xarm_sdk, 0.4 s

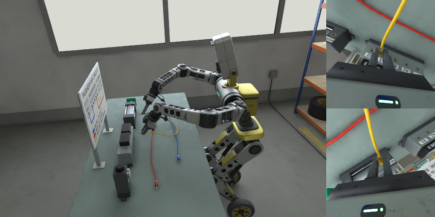R 618 -4 88, 50 38 -78, -6 91 41, 14. L 602 225 88, 54 -14 -83, -7 98 -21, 14. Base. Camera 430 1377 881, 3 -87 -49, -100 0 -7
right.set_servo_cartesian([617.9, -4.0, 88.1, 152.3, 28.9, 169.9])
right.set_gripper_position(109)
left.set_servo_cartesian([601.5, 224.7, 87.9, -165.9, 31.0, -168.3])
left.set_gripper_position(112)
base.move(0.0, 0.0, 0.0)

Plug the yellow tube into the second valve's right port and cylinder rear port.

right.set_servo_cartesian([629.6, 28.7, 63.6, 152.5, 28.9, 169.3])
right.set_gripper_position(0)
left.set_servo_cartesian([619.3, 196.3, 64.6, -166.0, 30.6, -169.0])
left.set_gripper_position(0)
